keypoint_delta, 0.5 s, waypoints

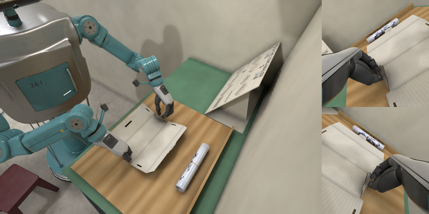R -112 626 336, 11 98 16, 82 0 -57, 8, tips 15 35 124, 21 58 125, 4 58 125. L 30 627 538, -11 98 -16, -82 0 57, 8, tips 15 -36 125, 20 -59 125, 4 -58 125. Camera 673, 3 73 68, 100 -4 0

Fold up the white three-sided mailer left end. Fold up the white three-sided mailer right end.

R516515521493500499500500494t501500500i500500499m500500500 L485514480507501500499501505i501500501m500500500
